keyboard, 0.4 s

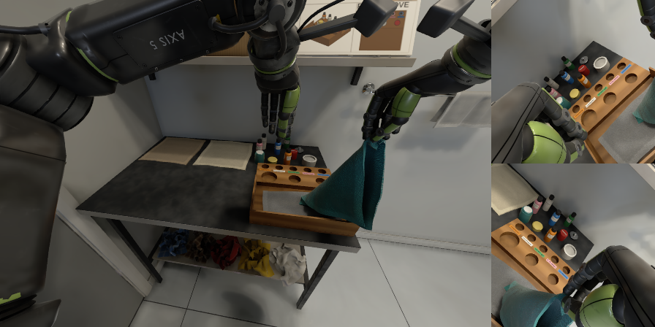R 261 147 300, -5 100 0, -5 0 100, 0, tips 17 45 122, 20 61 127, 4 56 125, -12 51 122, -27 53 109. L 81 146 320, 5 100 -1, -36 1 -93, 0, tips 14 -39 123, 22 -48 125, 4 -49 125, -12 -50 121, -27 -53 109. Base. Head 8 35. Camera 445, 0 58 81, 100 0 0

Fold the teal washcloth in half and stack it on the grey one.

R> a2 r1 L> a4 w1
